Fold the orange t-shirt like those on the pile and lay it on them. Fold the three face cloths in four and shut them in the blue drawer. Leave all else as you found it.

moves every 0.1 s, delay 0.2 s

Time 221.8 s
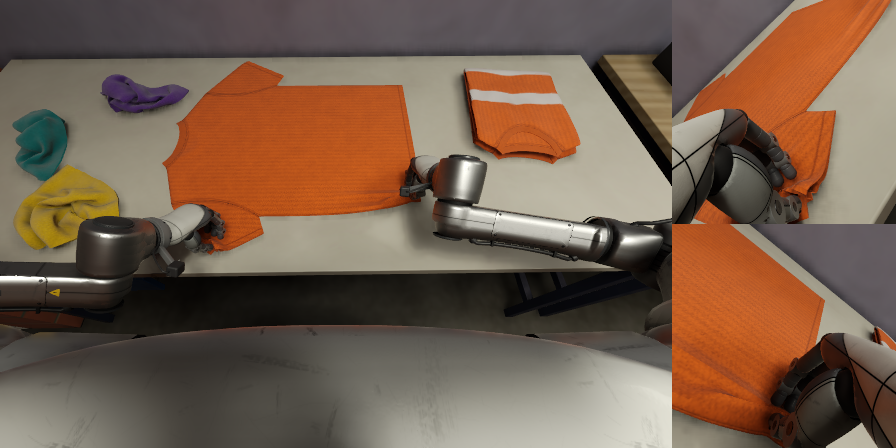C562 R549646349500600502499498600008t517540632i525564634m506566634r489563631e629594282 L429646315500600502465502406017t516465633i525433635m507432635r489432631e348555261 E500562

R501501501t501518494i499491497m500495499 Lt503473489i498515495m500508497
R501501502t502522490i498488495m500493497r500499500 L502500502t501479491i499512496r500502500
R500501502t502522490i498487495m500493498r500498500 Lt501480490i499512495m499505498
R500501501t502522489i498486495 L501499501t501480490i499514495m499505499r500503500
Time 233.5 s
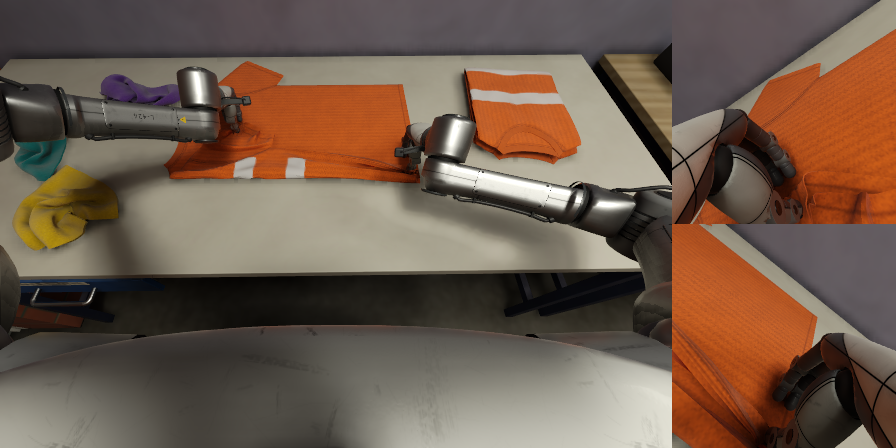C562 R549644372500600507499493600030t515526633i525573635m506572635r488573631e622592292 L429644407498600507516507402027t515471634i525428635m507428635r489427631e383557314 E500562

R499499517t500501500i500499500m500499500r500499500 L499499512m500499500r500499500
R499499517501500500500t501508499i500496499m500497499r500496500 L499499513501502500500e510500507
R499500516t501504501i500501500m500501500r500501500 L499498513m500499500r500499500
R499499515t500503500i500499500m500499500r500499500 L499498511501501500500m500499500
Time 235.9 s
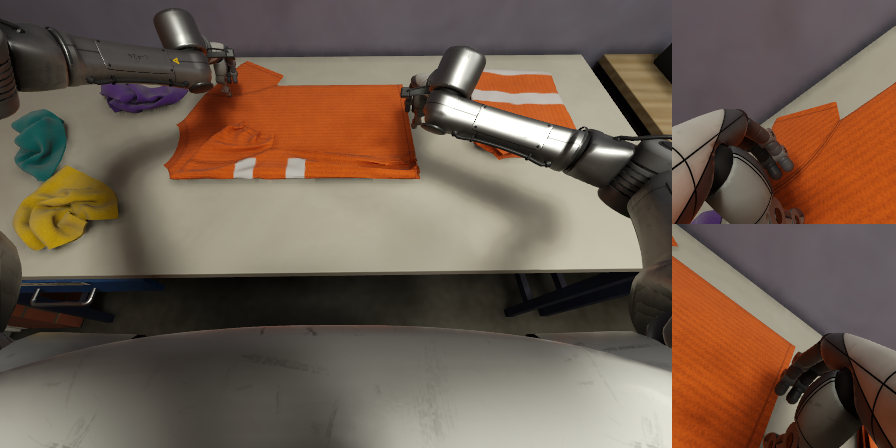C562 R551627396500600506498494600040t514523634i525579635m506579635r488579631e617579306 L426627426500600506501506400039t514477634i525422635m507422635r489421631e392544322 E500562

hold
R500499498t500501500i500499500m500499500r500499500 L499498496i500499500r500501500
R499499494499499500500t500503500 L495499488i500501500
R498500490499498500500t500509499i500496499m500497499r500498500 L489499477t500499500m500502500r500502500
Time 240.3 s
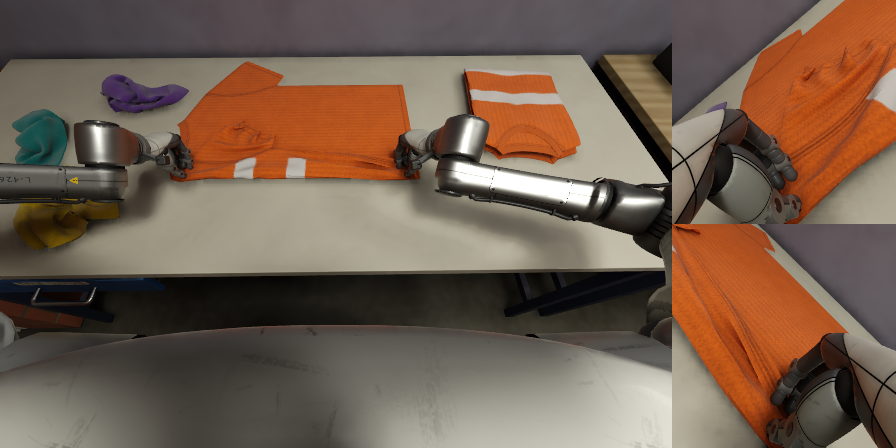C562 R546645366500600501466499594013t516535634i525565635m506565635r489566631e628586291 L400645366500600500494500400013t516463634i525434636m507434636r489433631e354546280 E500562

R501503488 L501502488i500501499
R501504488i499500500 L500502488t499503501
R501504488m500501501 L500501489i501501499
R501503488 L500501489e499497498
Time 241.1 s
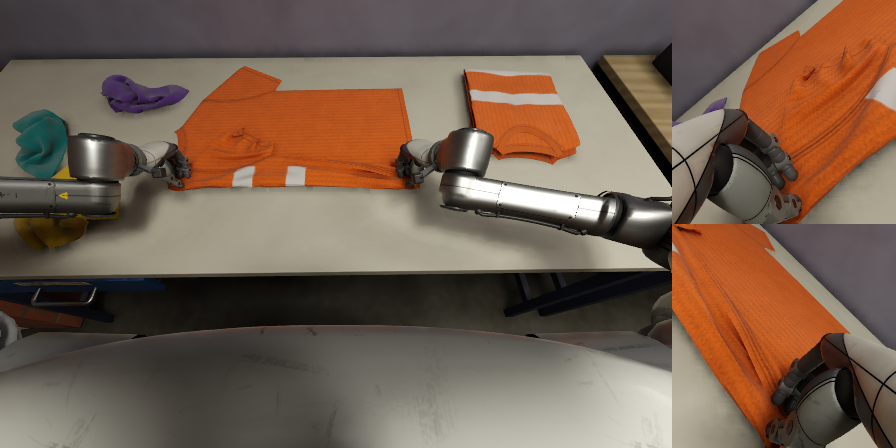C562 R546646357500600501466499594014t516535635i524566636m506566635r489566631e631587286 L400646357500600500494500400013t516463634i526435635m506434635r489433631e352545275 E500562

R501504492 L500501492t499500500i499499500m501499500r500502500
R501504495 L501501495t500494499i499502500m501500500r500505500
Ri500499500m501501501 Lt501490497i499504498m500502499
L501501498t501490497i499505498
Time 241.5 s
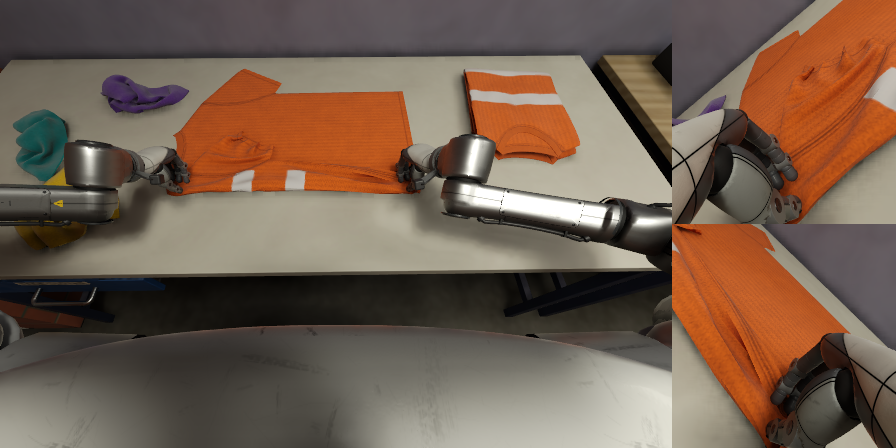C562 R546645355500600501467499594015t516535635i525566636m506566635r489566631e631588285 L400646354500600500494500400013t516463634i525434635m506433635r489435631e351544274 E500562

Lt500494498m500502500
Rm500502501 Lt499497499i500502500
Ri500499499 L500500499t499499500
Lt499500500
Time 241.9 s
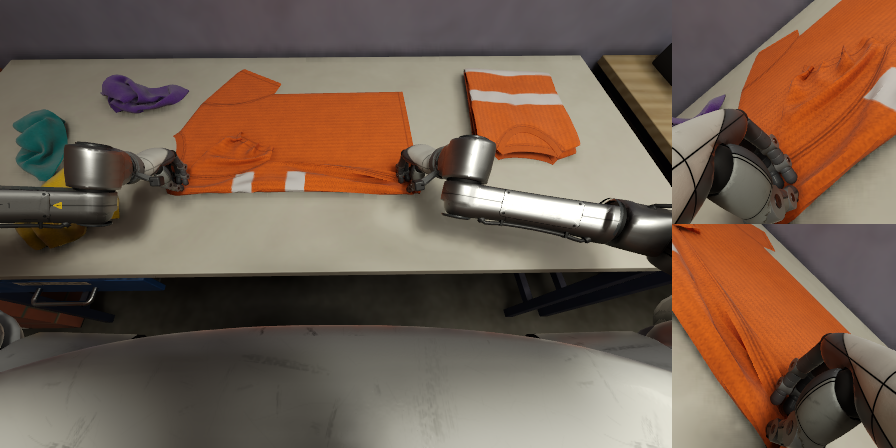C562 R546645355500600501467499594014t516535635i525566636m507566635r489566631e631588285 L400646354500600500494500400001t518455631i524438634m506436634r489438631e351545274 E500562

R501504497 L500500498t499503501i500499500r500501500
R501503495 L500500496t499504502i500499501
R501503493 L501500494t499505502i500498501m500499501
R501503490 L501500492
R501503489i500499500 L501500490t499503501m500500501r500501500
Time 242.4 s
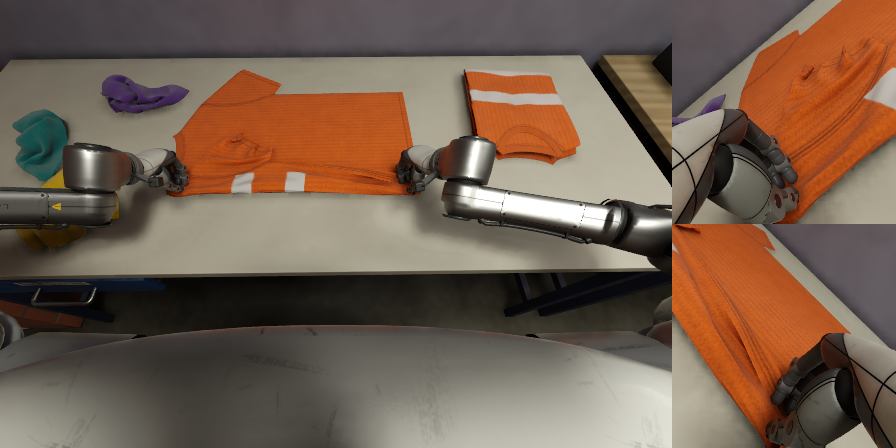C562 R546646354500600501467499594014t516535635i525566635m507566635r489566631e632588284 L400646353500600500494500400005t517457633i524437635m506436635r489439631e351544273 E500562

R502503488 L500500489t499503501
R501503488m500502502 L500501489
R501503488i499499501 L500501489r500501500
R501503489 L501501489
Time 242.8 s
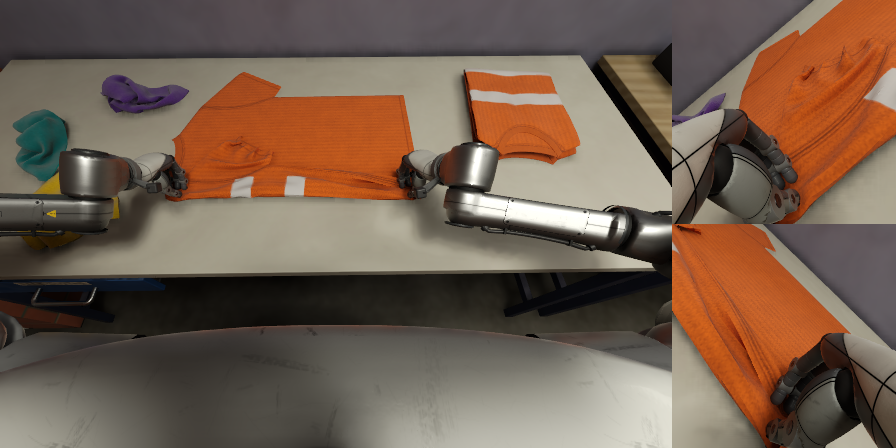C562 R546645349500600501466499594014t516535635i525566635m507566635r489566631e633588282 L400646349500600500494500400007t517459633i524437635m506436635r489440631e350544270 E500562

R501503488m499501501 L501501489
R501503488 L500501489
R502503488i500499499 L500501488
R502503489m500501501e502499498 L501501489t499503501
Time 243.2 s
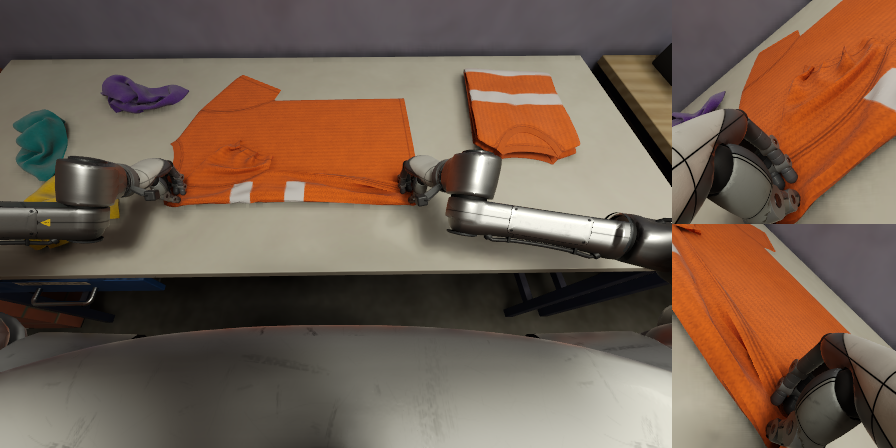C562 R546645345500600501466499594015t516535635i524566636m506566636r489566631e634589279 L400646345500600500494500400007t517459633i524437635m506436635r489441631e349544268 E500562

R501503491 L501501491
R501503493m501501501 L500501494
L500501496t500502500
Ri501499500 Li501500500
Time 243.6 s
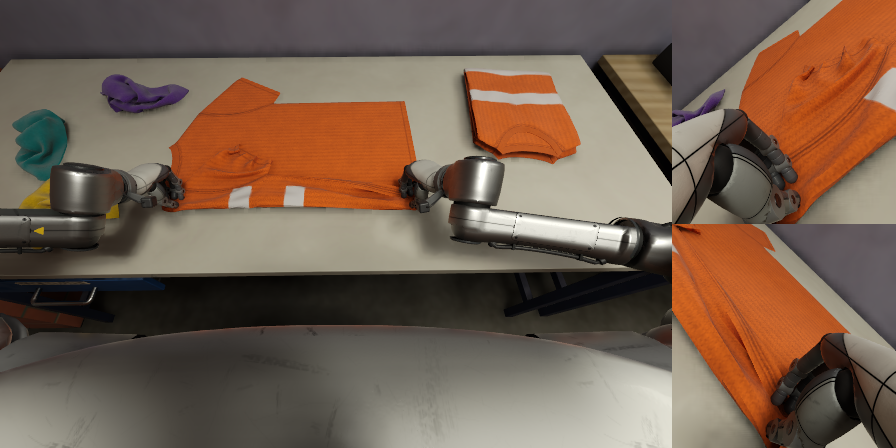C562 R547645342500600501467499594014t516535635i524566635m506566636r489566631e635589278 L400646342500600500494500400007t517460634i524437635m506436635r489441631e348543266 E500562

hold
hold
R500503495 L500501496
R500503492 L501500492
R501503488 L501500488
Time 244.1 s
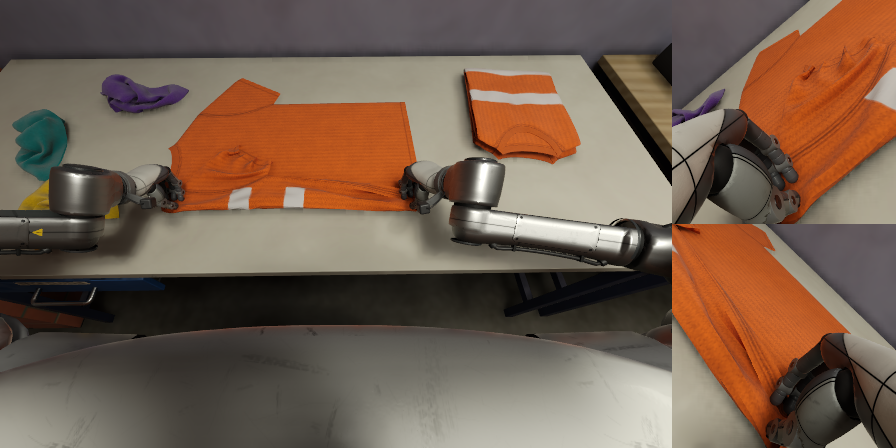C562 R546645341500600501467499594014t516535635i525565635m507566636r489566631e635589278 L400646341500600500494500400007t517460633i525437635m506436635r489441631e348543265 E500562

R501503485m500501500 L500501486
R501503483i499500499 L500501484
R501503483 L501501484
R502503484 L501501484
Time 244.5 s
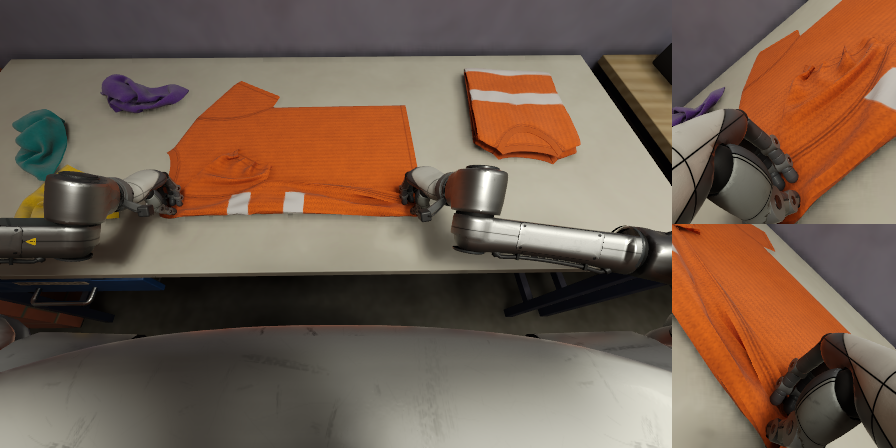C562 R546645336500600501466499594014t516535635i525565635m506566635r489566631e636590275 L400646335500600500494500400007t517460633i525437635m506436635r489441631e347542262 E500562

R501502483 L500501484
R501502483i500499500 L500501483
R501502484i500499501 L501501484
R501502484m500501502 L500501484e499496495
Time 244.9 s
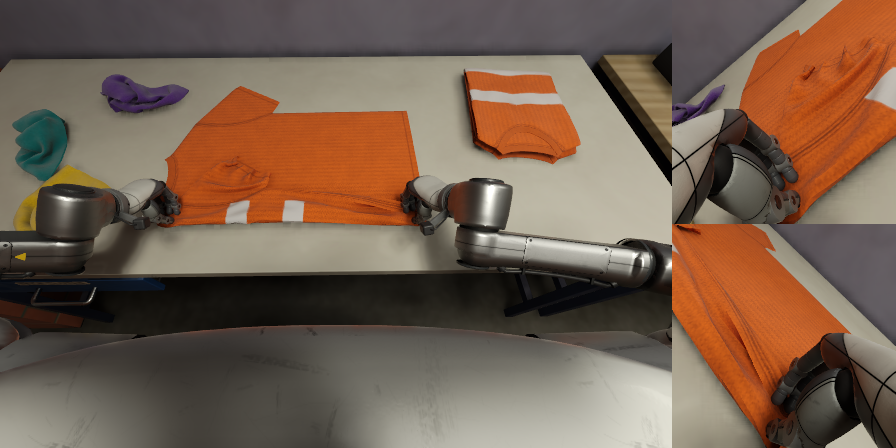C562 R547645329500600501466499594014t516535635i525566635m506566635r489566631e637591271 L400646329500600500494500400007t517460633i525437635m506436635r489441631e347541258 E500562

R501503484 L500501484e499494496
R501503484 L501501484e500497496
R501503483 L501501484
R501503483e502501494 L500501484
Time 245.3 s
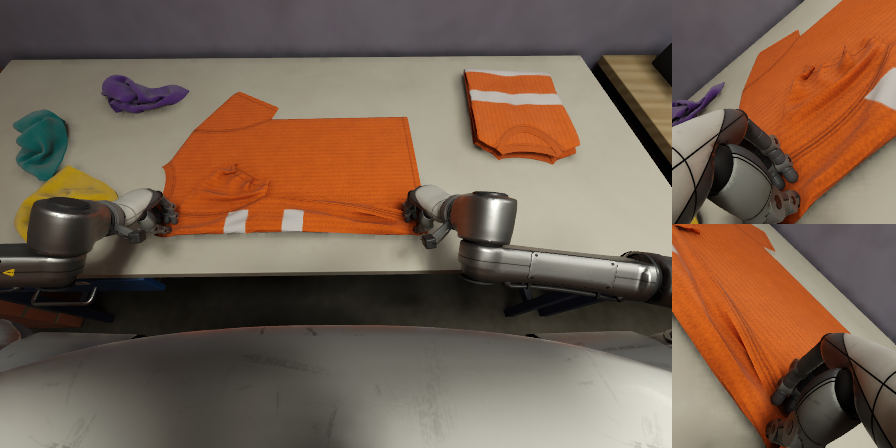C562 R547645324500600501467499594014t516535635i525565636m506566636r489566631e638592267 L400646324500600500494500400007t517460633i525437635m506436635r489441631e346539256 E500562

R501503484i501500500e502500494 L500501484
R501503487 L501501487
R501503490m501501500 L500500490
R501501494i500500499 L500498494t499502501i500499501r500498500
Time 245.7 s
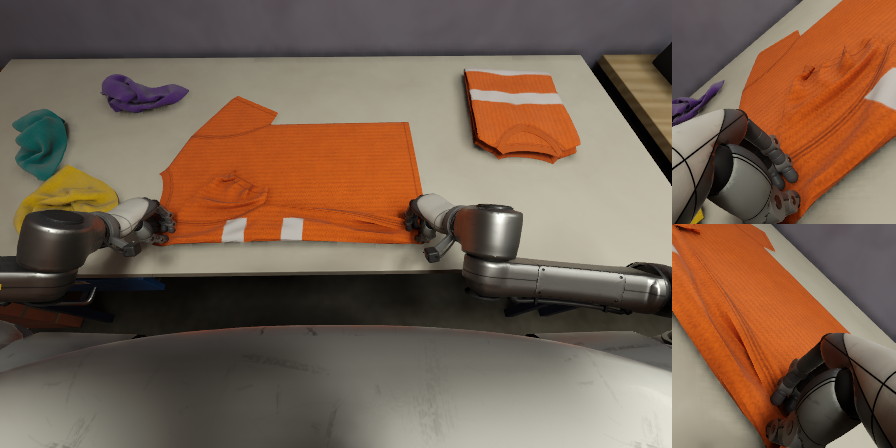C562 R547645319500600501467499594014t516535635i525566636m506566636r489566631e639592264 L400646318500600500494500400007t517460633i525437635m506436635r489441631e346538253 E500562

R499498497r500501500e501494507 L500496498t499504501i500498501m500499500r500495500
R492495500500498501500t500499500i500501500m500502501e502469537 L500494500t499505501i500497500m500497500r500492500
R494493501r500501500e502438561 L500492501t499505501i500497500
R506492503499501500500i500502500r500501500e501418564 L499491502t500502500i500499500m500499500r500497500
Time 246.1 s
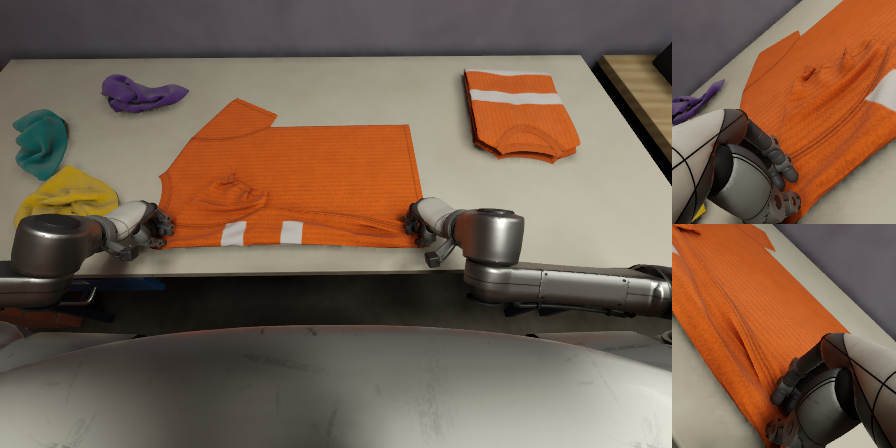C562 R545644317499600501465498594015t516535635i525566635m507566635r489567631e640587270 L400644317500600500494500400012t516463634i525435635m506435635r489436631e346536252 E500562

R512489505498502499500t500499500m499501500r500501500e495420553 L499488503t500502500i500498500m500499500r500498500
R510485507498502499500m499500499e489430543 L500485504i500499500r500499500
R508482513499503500500t500498499i500502500m500501499r500502500e492447526 L501481511500499500500t500503500i500497500m500498500r500497500
R508480520499503500500t500499499i500501500r500501500e497461511 L500479520500498500500t500501500i500499500r500499500
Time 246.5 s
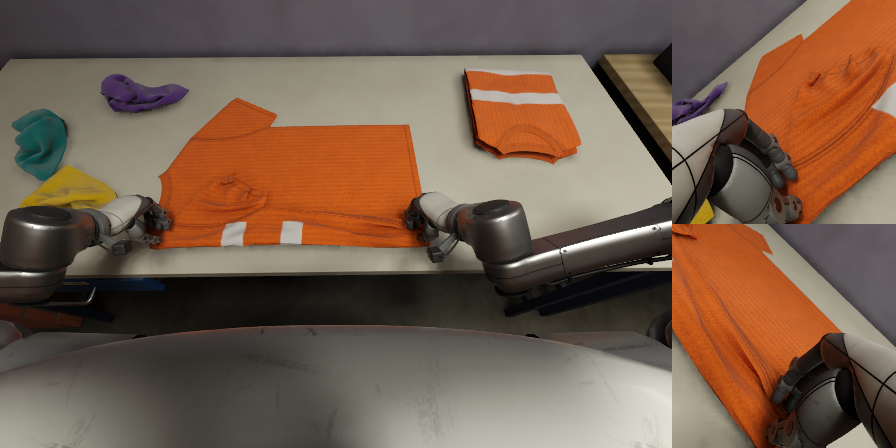C562 R548640319500600501467499594018t516534635i525568635m506568636r489568631e638556292 L400639318500600500494500400017t516466634i525433635m507433635r489432631e346532250 E500562

R510478529499504500500t500497500i500503500m500503500r500503500e500469503 L501475530501498500500t500503500i500497500m500497500r500497500
R511478536500504500500m500502500e501470501 L502474538501498500500t500501500i500499500m500499500r500499500
R512478541500504500500t499497500i500503500m500503500r500503500 L503475545500497501500t499503500i500497500m500497500r500497500
R512480542500504500500 L503478549500497501500t500501500i500499500m500499500r500499500
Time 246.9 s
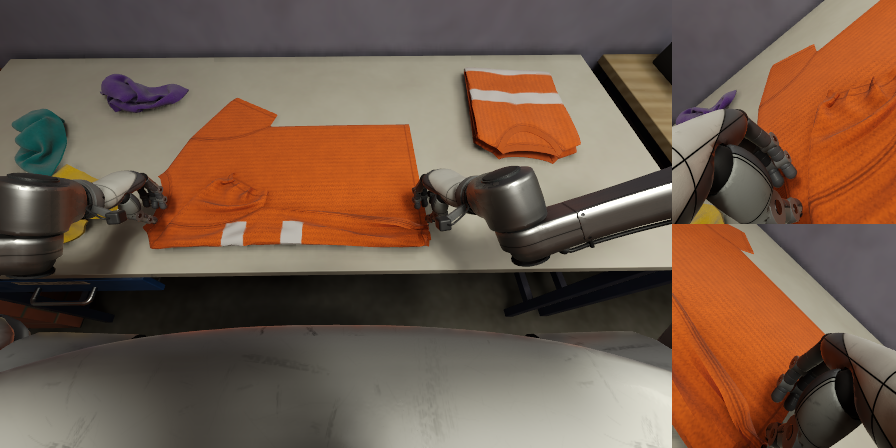C562 R552630333500600500473500596023t515531634i525571635m507570635r489571631e637542295 L400629333500600500497500400022t515468634i525430635m507430635r489429631e347530254 E500562

R511484541500504500500t500497500i500503500m500503500r500503500 L503482549t499504500i500496500m500496500r500497500
R510489539501504500500e492486508 L503486548501498500500
R508494535501504500500 L503492545501497500500i500498500m500498500r500498500
R506497532501503500500 L503497543501497501500
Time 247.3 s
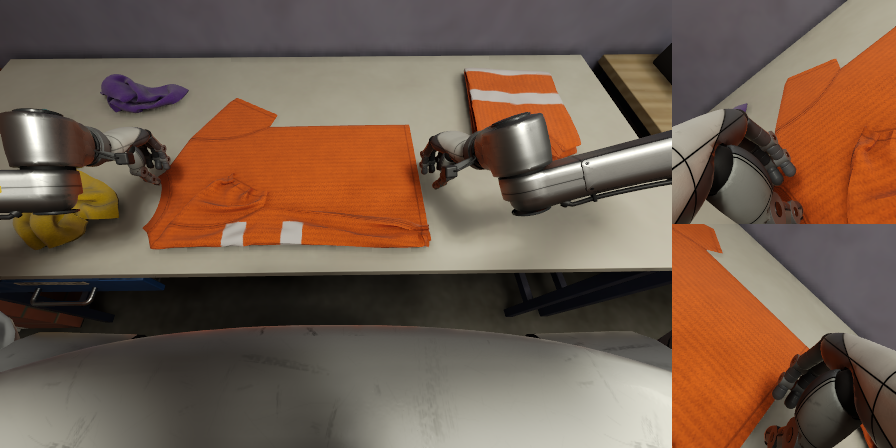C562 R556625349500600500478500598029t515528634i525573635m507573635r489574631e636533296 L401622352500600499500499400029t515472634i525427635m507427635r489427631e349531265 E500562

R506499530501503500500 L503499542501496501500e512510535
R506499530501504500500 L503499542501496501500e513508534
R505500529501504500500 L504499543501496500500e514509533
R505501529501503500500 L504501543501497500500e517511534
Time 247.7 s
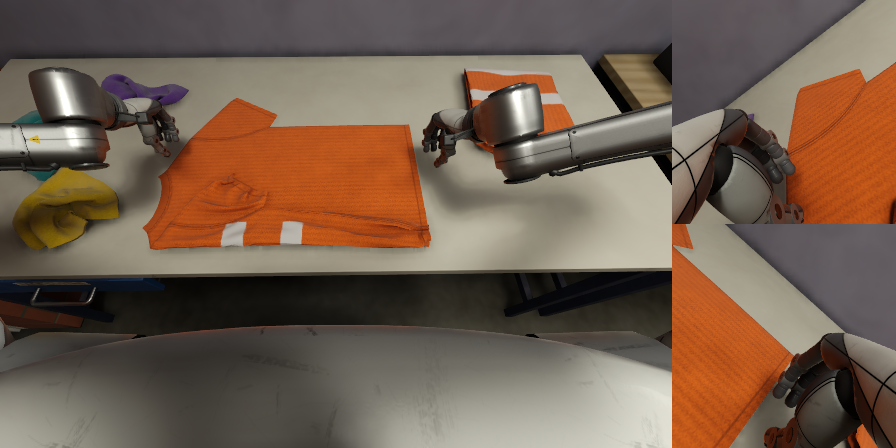C562 R559624363500600500483500599030t515528634i525574635m507574635r489574631e632531300 L402622370500600499505499400030t515473634i525426635m507426635r489426631e354535279 E500562

R505500529501503500500 L504501543501497501500e519510535
R504501528500504500500 L504502544501496501500e521511535
R503502527500504500500 L504502544502496501500e524511535
R502504525501503499500 L504504543501497501500
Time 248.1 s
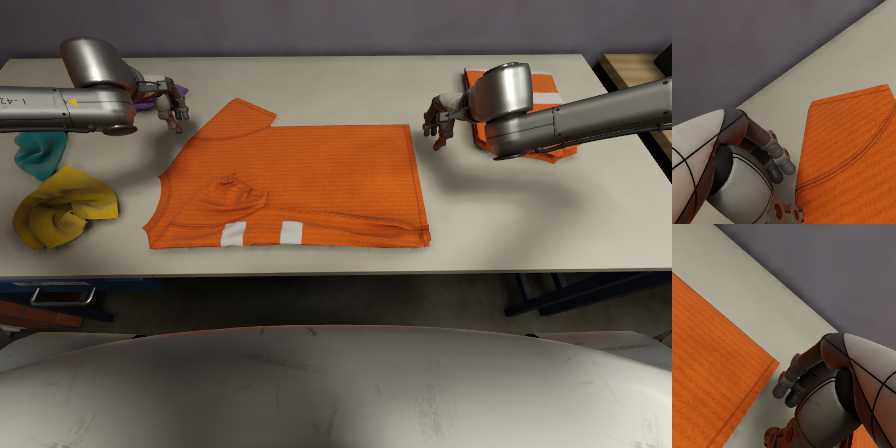C562 R560625376500600500488500599030t515528634i525574635m507574635r489574631e628532305 L404623390500600499510499401030t515473634i525426635m507426635r489426631e362539293 E500562

R501502520501503500500 L504503535501497501500
R501501514501502500500 L503502525
R501500506 L501500512
L500499503
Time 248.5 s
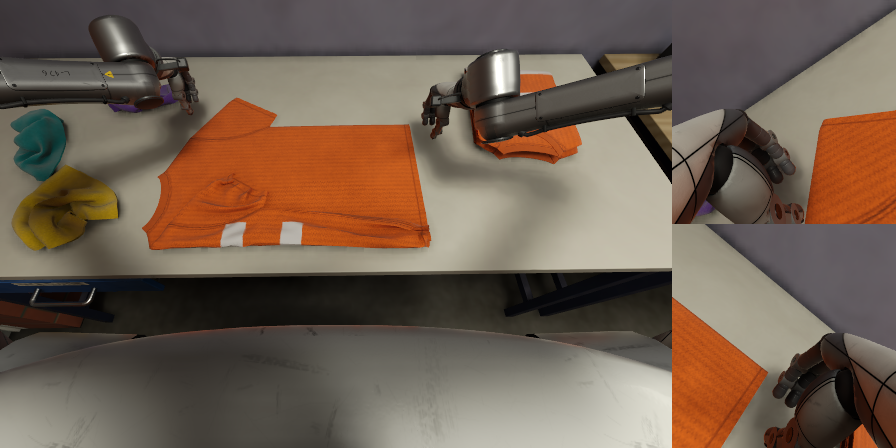C562 R561627385500600500492500600030t515528634i525574635m507574635r489574631e624533309 L406624406500600499514499401030t515473634i525426635m507426635r489426631e370542304 E500562

L500499499501499500500
L500500498
hold
hold
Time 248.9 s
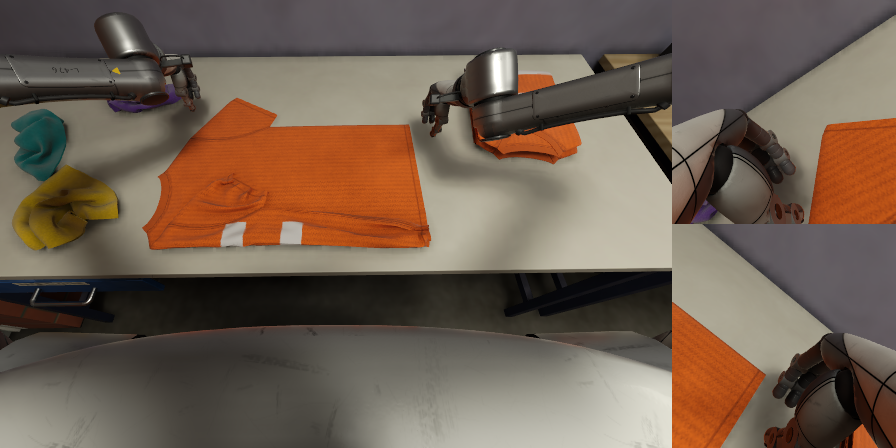C562 R561626385500600500492500600030t515528634i525574635m507574635r489574631e624533309 L406624406500600500515500401030t515473634i525426635m507426635r489426631e371543305 E500562

hold
R497502504500501500500 L505503506
R493506510 L511507515500499500500
R489510516500501500500e481508517 L518511524501498500500
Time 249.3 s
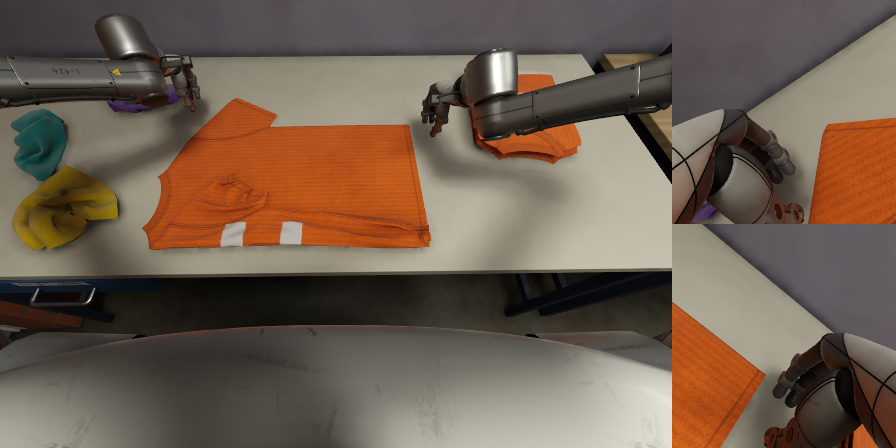C562 R561627386500600500493500600030t515528634i525574635m507574635r489574631e623534310 L406625407500600500515500401030t515473634i525426635m507426635r489426631e372543306 E500562

R487511520501501500500 L522514529501498500500
R486511520501501500500 L522515530501497501500
R487511517501501500500 L521514527501497501500
R488510515501501500500 L519512524502497500500
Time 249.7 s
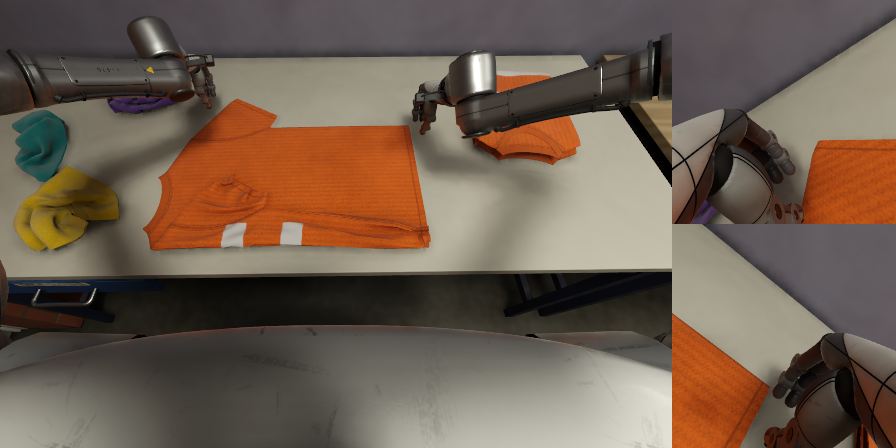C562 R555633395500600500494500600030t515528634i525574635m507574635r489574631e616538316 L415632420500600500519500402030t515473634i525426635m507426635r489426631e384551316 E500562

R490510513501501500500 L517511521502497500500
R492510511501501500500 L514511517501497501500
R494510508502502500500 L511510513501498501500
R496509505 L507509508501498500500
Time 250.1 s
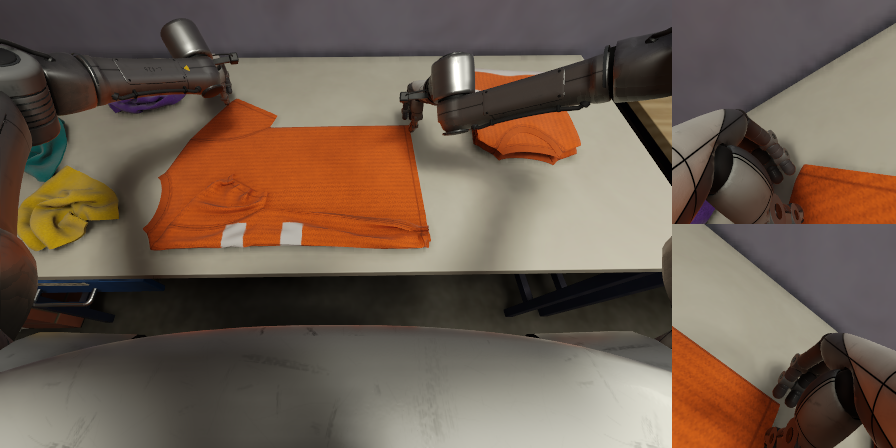C562 R551638401500600501495499600030t515528634i525574635m507574635r489574631e609543320 L422637429500600500522500402030t515473634i525426635m507426635r489426631e397558323 E500562

R498508502 L503509503502498500500
R498507500 L501508500
R500507499e494505503 L501508499
R500508498 L500508499e510506504
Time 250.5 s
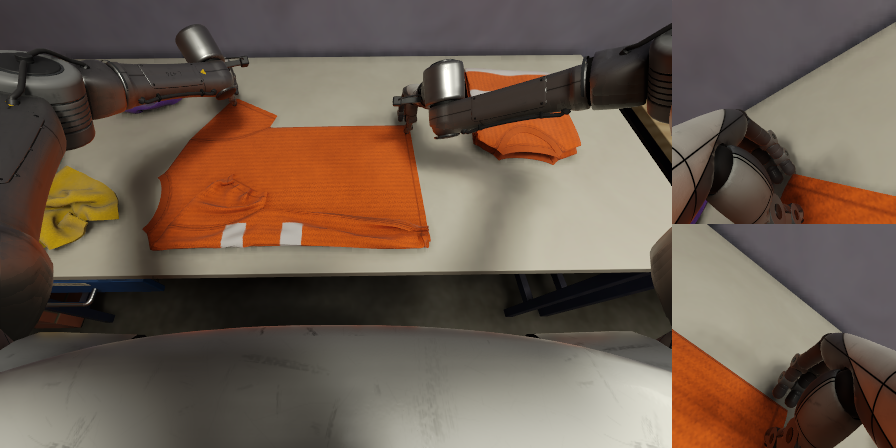C562 R549642403500600502497498600030t515528634i525574635m507574635r489574631e607548321 L423642431500600502524502403030t515473634i525426635m507426635r489426631e402562325 E500562

R500507499 L500507498
R500507499 L500506498
R500505499 L500505498
R500505498 L500504498
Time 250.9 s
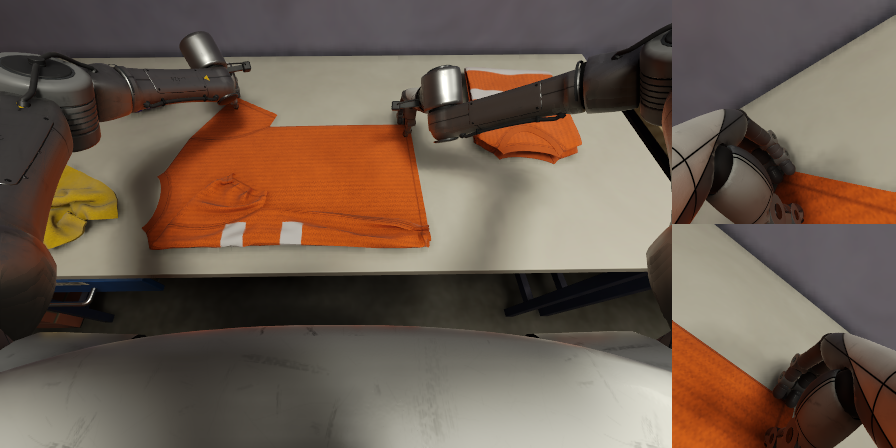C562 R550644403500600502497498600030t515528634i525574635m507574635r489574631e606549322 L423645432500600502524502403030t515473634i525426635m507426635r489426631e404563325 E500562

R500503499 L500502498
hold
hold
hold
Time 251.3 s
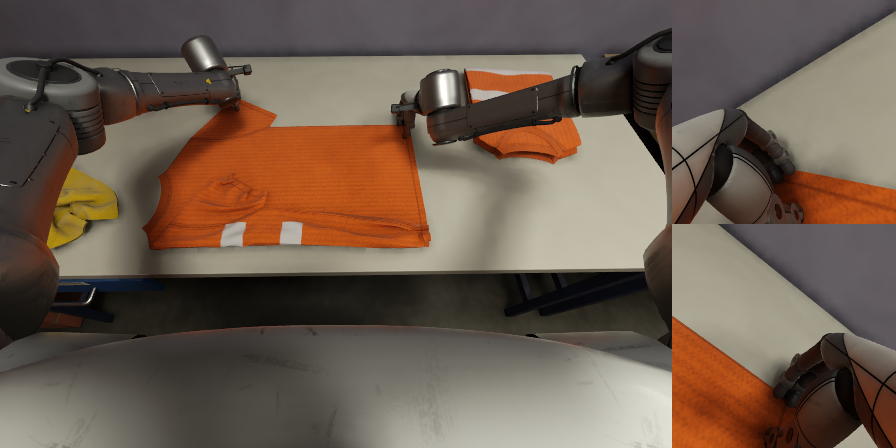C562 R550646403500600502497498600029t515528634i525574635m507574635r489574631e606550322 L423646432500600502524502403030t515472634i525426635m507426635r489426631e404564326 E500562

R500501498t500502500i500498500m500498500r500498500 Lt500497500i500501500m500501500r500503500
R500501497t501508499i499497500r500495500 L501501497t501490498i499505499m500503499r500506500
R500501497t502519495i499491498m500495499 L501501496t502480494i499511497m500506498
R500501497t503530489i498485495m500492497r500496500 Lt503471489i498516495m500509497r500504500
Rt503529488i498484495m500491497r500497500 L500500497t502474489i499514495m500508497
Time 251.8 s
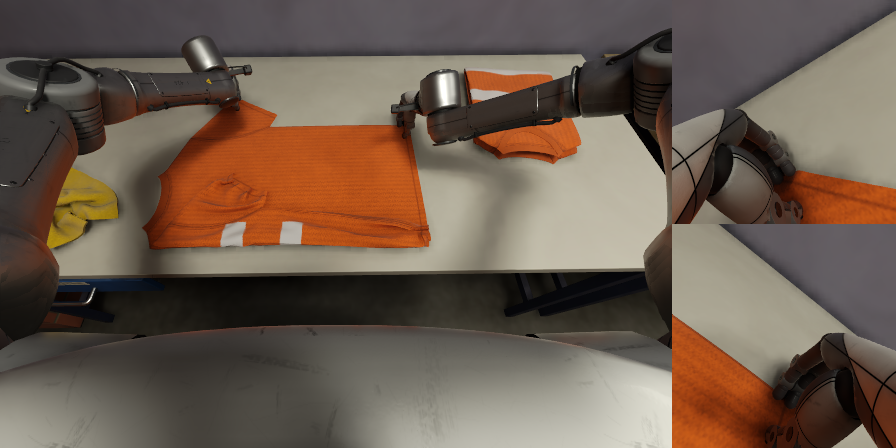C562 R550646402500600502497498600019t516535633i525570635m507571635r489570631e606550322 L424646431500600502524502403017t516463632i524432634m507429634r489431631e404564325 E500562

R500499497t501518492m500493497r500497500 L501498496t501484493i499510497m500506498r500502500
Rt500516493i499489497m499494499r500497500 Lt500489496i499509497m500504499r500503500
R500499497t501516492i499488496m499494498r500497500 L501498496t500489496i498511497m500503500r500503500
R501499497t501517492i499487495m500493498r500497500 Lt500488495i498512496m500503500r500504500
